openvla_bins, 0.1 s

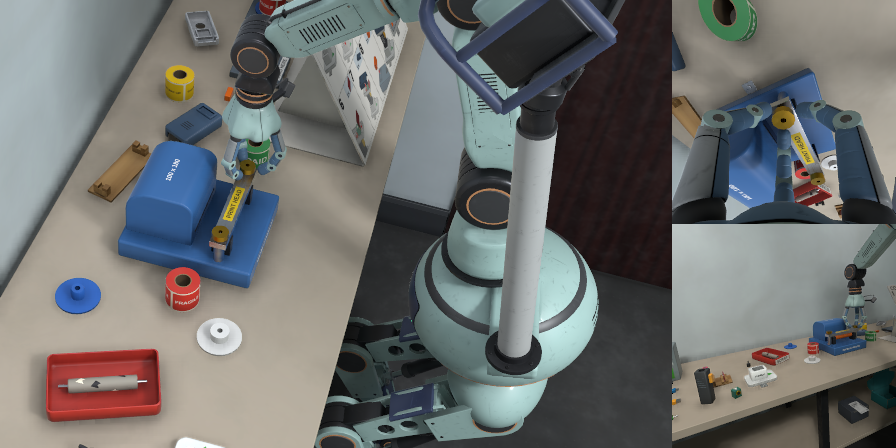R -149 -101 1770, -12 67 73, 39 71 -59, 34, tips 0 -25 146, 21 12 146, -22 13 146. Camera 1354, 13 -67 -73

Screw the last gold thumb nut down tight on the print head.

128 128 128 134 97 95 61 128 128 128 128 128 128 128 128 128
